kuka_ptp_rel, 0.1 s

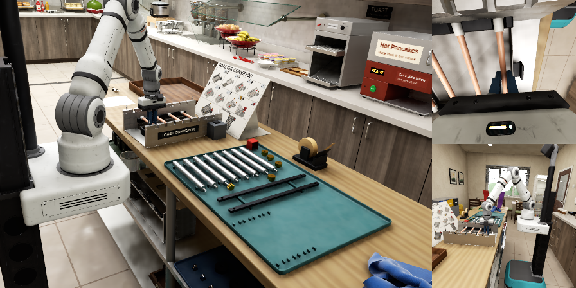R joints -46 39 105 0 36 131, 430 382 60, 0 0 -100, -100 -9 0, 11. Torso joints 582. Base. Camera -152 -1054 635, 50 77 -39, 85 -52 6

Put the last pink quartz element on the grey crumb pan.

PTP_REL {A1 -0.03, A2 0.12, A3 -0.06, A4 -0.01, A5 -0.05, A6 0.03}
GRIP(8.8)
